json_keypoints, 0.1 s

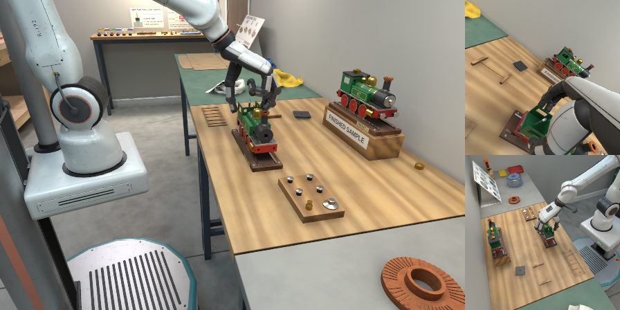R 507 -91 963, 0 -1 -100, 97 -25 0, 72, tips 21 20 176, 33 113 178, 9 113 178, -14 58 93, -31 56 83. Base. Camera 89 -829 1260, 39 79 -48, 90 -44 1
{"arm": {"points": [507.2, -90.0, 1082.5, 462.5, -79.8, 962.4, 551.8, -102.5, 962.7], "thumb": [21.0, 19.8, 176.4], "index": [33.3, 113.2, 178.0], "middle": [9.4, 113.3, 177.8], "ring": [-13.9, 58.0, 92.6], "little": [-30.7, 56.1, 83.3]}, "base": [0.0, 0.0, 0.000]}

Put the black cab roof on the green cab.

{"arm": {"points": [509.9, -88.3, 1107.2, 464.6, -79.4, 987.3, 553.6, -102.0, 987.2], "thumb": [21.1, 19.9, 176.5], "index": [33.3, 113.4, 178.0], "ring": [-13.9, 57.1, 93.4], "little": [-29.7, 55.1, 84.3]}, "base": [0.1, 0.1, 0.000]}
